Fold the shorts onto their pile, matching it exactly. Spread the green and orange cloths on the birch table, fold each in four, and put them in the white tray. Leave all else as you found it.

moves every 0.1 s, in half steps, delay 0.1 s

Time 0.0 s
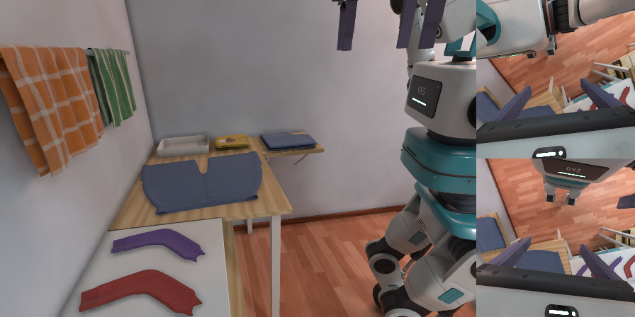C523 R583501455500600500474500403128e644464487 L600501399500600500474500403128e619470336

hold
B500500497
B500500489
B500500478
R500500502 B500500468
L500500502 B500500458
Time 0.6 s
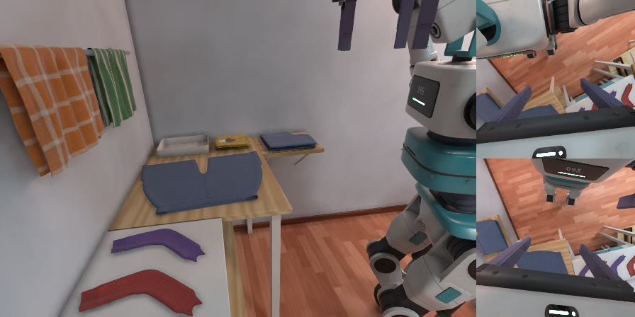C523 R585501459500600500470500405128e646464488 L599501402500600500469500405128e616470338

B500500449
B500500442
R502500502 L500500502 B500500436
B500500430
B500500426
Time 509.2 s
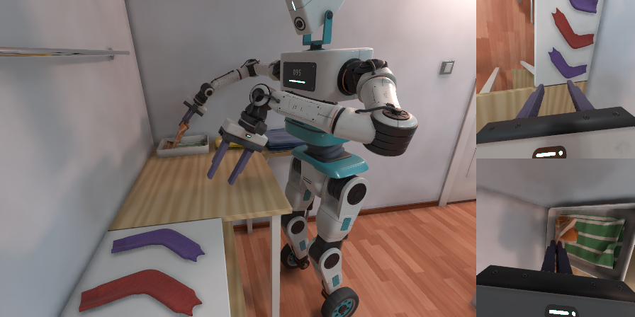C523 R412595606433574502574567504004e525521626 L483584411449586495419450468060e578540372

R526520503500500502500
R526524503
R526526503500500502500
R528526505
R528528505498500502500
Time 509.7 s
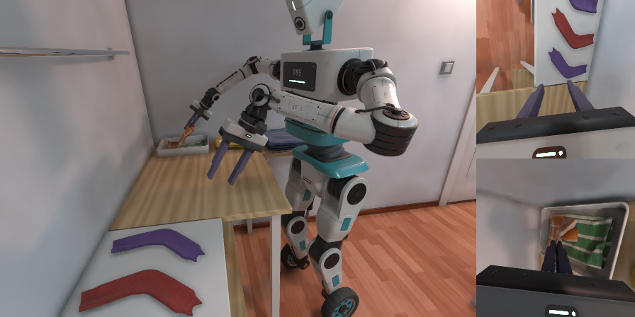C523 R419601607431573502573569504004e528517627 L483584411449586495419450468060e578540372

R526528503
R524530505500500502500
R524530505
R522528503
R520528503500500502500
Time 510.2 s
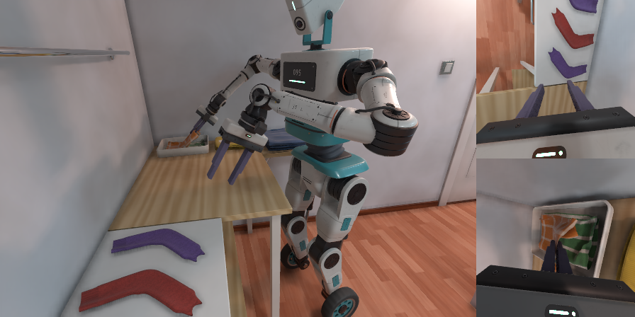C523 R426609609430572502572570503004e530515628 L483584411449586495419450468060e578540372

R518528503
R516524503
R514520503
R508512502
R502504500
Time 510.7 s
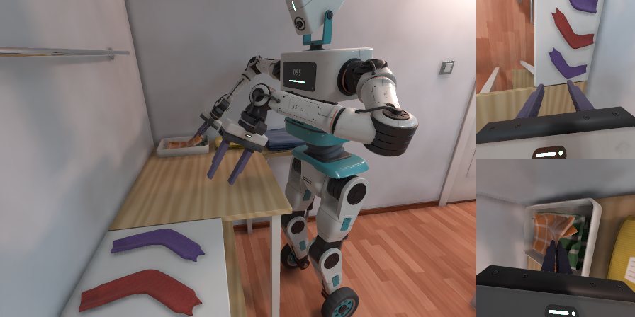C523 R431616610430571501571570504004e530517628 L483584411449586495419450468060e578540372

hold
hold
hold
R504510500
R510520498
R510524494500500502500
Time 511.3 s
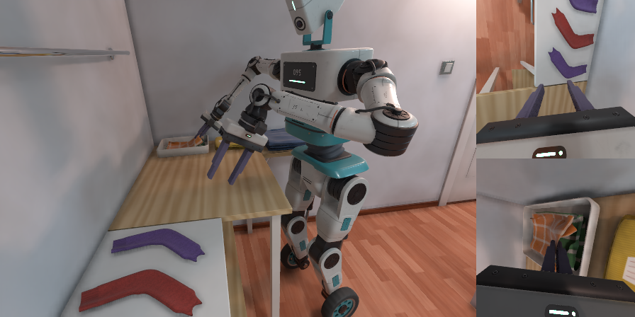C523 R431617609430571502571570504004e530517628 L483584411449586495420450468060e578540372

R510524490
R508522490
R508518492
R504510496
hold
